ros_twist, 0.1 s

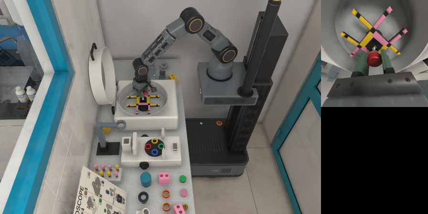R 519 163 154, 0 0 -100, 59 81 0, 32. Base. Camera 417 1229 1228, 0 -67 -75, -100 0 0

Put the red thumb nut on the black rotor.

twist: {linear: {x: -0.006, y: -0.004, z: -0.021}, angular: {x: -0.04, y: -0.04, z: 0.01}}
gripper: {position: 0.000}
cmd_vel: {linear: {x: 0.000, y: 0.000}, angular: {z: 0.00}}
